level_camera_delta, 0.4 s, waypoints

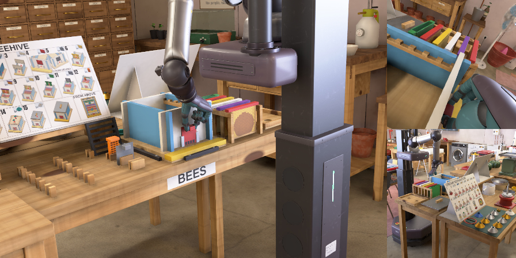R -26 416 1464, -20 95 23, 76 0 65, 8, tips 15 31 124, 15 62 125, 7 45 63, -10 43 56, -22 42 51. Base. Camera 501, -1 28 96, 100 5 0

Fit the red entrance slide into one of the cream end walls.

R500502500500500500492t501511497i502489497m500500500r500500500l500500500 B500501500
